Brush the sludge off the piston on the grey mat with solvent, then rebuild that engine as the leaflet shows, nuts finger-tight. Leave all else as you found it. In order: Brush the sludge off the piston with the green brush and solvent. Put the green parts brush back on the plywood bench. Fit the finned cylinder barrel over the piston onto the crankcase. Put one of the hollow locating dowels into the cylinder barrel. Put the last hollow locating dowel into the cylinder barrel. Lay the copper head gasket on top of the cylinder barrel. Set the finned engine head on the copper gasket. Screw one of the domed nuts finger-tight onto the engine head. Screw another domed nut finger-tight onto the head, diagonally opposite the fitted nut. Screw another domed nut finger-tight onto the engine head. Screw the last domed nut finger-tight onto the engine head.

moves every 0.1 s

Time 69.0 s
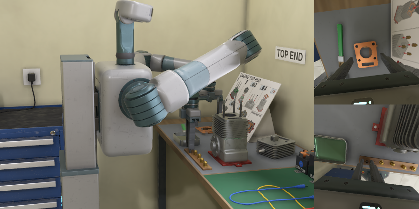C513 R533643678500600500522500403024e571533614 L561639759500600500597500526108e479562778

hold
hold
R499499499500500500476
hold
hold
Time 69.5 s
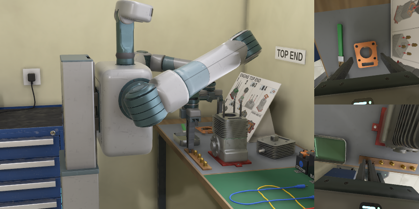C513 R533643678500600500522500403009e571533614 L561639759500600500597500526108e479562778

hold
R499492500
R499478499
R500458499e497477487
R501439498
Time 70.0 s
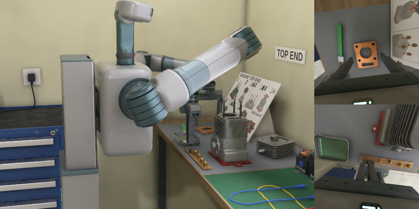C513 R533635678500600500522500403009e571530613 L561639759500600500597500526108e479562778

R503426497
R504419496
R508417494e494465472
R511417492e493466472
R516419490e494469471
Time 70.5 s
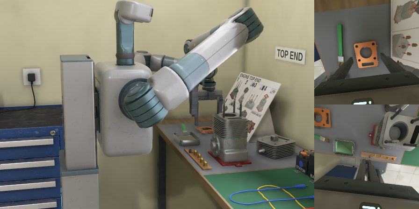C513 R536606677500600500522500402009e569514601 L561639759500600500597500526108e479562778

R522421487e496474470
R532428483e500480468
R543437478
R555453472
R565472468
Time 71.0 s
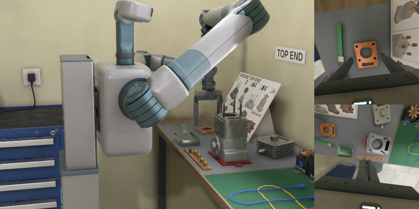C513 R553576669499600501522501403009e569506586 L561639759500600500597500526108e479562778

R570490465e521513463
R570502466e521517465
R561511469
R546518476
R529519484
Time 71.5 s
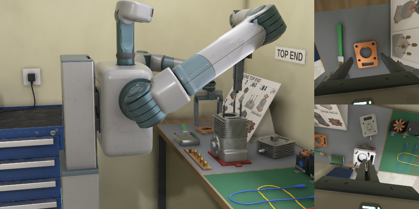C513 R578579657499600500522500403009e578512572 L561639759500600500597500526108e479562778

R514513492
hold
hold
hold
R500501499
